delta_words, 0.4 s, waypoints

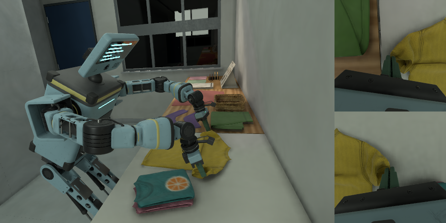R 109 520 736, 34 94 -1, 2 -2 -100, 2. L 210 520 1175, 32 94 -15, -45 1 -89, 2. Base. Camera 556, -2 31 95, 100 7 0

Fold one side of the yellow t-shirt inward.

R right 9 down 4 near 17 tipnear 1 ccw 3 tipright 2 close 1 L right 18 down 4 away 7 cw 3 tipright 3 close 2 B500500500
